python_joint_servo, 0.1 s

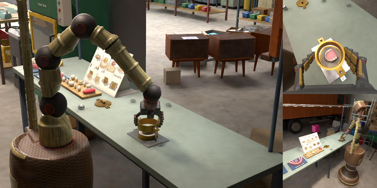R joints 36 -2 41 101 44 58 47, 473 -119 943, 23 55 -80, 92 -39 0, 102. Torso joints 153. Base. Camera -428 -1745 1786, 44 83 -35, 88 -47 0
arm.servo_j([0.628, -0.037, 0.713, 1.764, 0.760, 1.019, 0.827])
arm.gripper.move(0.102)
torso.move(0.153)
base.move(0.000, 0.000, 0.000)

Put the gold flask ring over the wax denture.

arm.servo_j([0.629, -0.032, 0.719, 1.764, 0.765, 1.013, 0.817])
arm.gripper.move(0.092)
